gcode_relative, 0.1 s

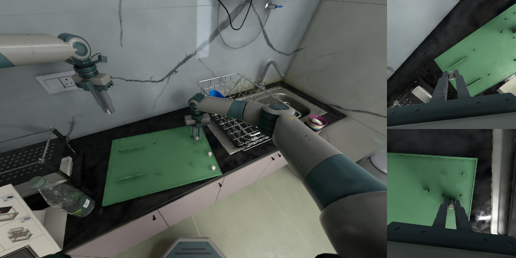R 694 -20 874, 0 0 -100, 17 -98 0, 20. L 646 389 1125, 0 0 -100, -18 -98 0, 20. Base. Head 0 46. Camera 138 2 1528, 69 0 -72, 0 -100 0

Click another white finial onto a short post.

T1 G91 G1 X-0.9 Y0.9 Z7.9 A0.0 B0.0 C0.0 S0.0
T2 G91 G1 X0.0 Y0.0 Z0.0 A0.0 B0.0 C0.0 S0.0
